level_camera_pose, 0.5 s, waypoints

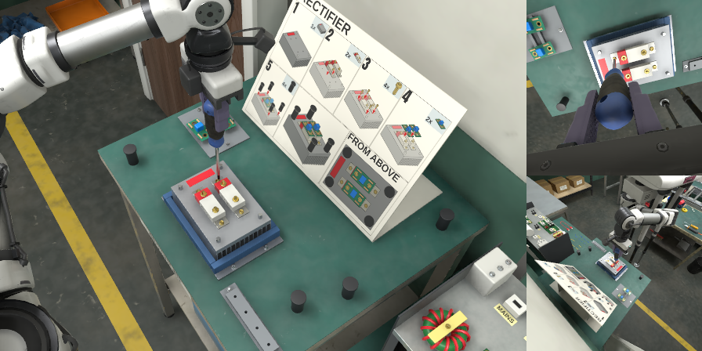R -78 664 619, -1 100 0, 52 0 -85, 33. Base. Camera 906, 0 80 60, 100 0 0
R480666405499600500552500415033 B500500500

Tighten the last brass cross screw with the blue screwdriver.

R479666405499600500598501518024 B499500500
